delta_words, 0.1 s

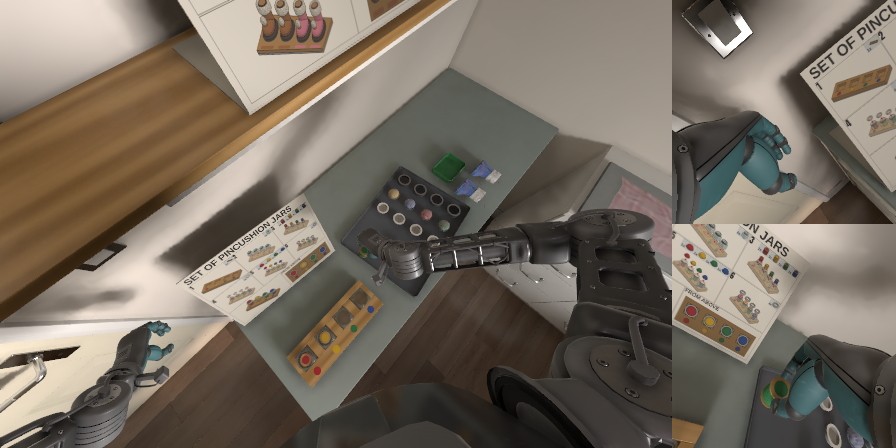R 98 734 195, 0 100 1, -58 -1 82, 18, tips 15 23 124, 15 68 125, 7 44 63, -10 43 55. L -449 662 -69, -2 100 0, 58 1 -82, 29, tips 15 -25 124, 24 -69 125, 6 -69 126, -10 -40 66. Base. Head -19 69. Camera 871, 0 93 36, 100 0 0

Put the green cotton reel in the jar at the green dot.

R left 19 near 54 tipaway 0 close 15t501514497i502487497m500500500r500500501 L right 0 open 1t500500500i500500501m500500500r500500500 B500500500 E500500
